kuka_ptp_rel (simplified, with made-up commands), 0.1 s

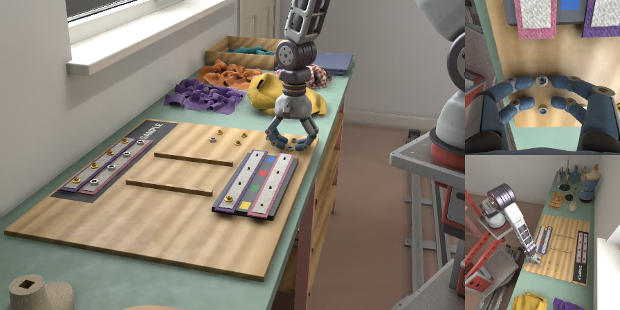R joints 91 44 121 0 16 -29, 272 -462 13, 0 0 -100, 48 -88 0, 25, tips 19 -20 130, 18 21 131, -18 20 130, -18 -20 130. Torso joints 417. Base. Camera 1322 362 581, -65 -64 -41, -71 71 0

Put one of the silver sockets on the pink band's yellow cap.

PTP_REL {A1 0.00, A2 0.08, A3 -0.04, A4 0.02, A5 -0.01, A6 -0.02}
GRIP(15.4)
SET_thumb({thumb_x 0.0, thumb_y 1.5, thumb_z 0.0})
SET_index({index_x 0.0, index_y -1.2, index_z 0.0})
SET_middle({middle_x 0.0, middle_y -1.5, middle_z 0.0})
SET_ring({ring_x 0.0, ring_y 1.5, ring_z 0.0})
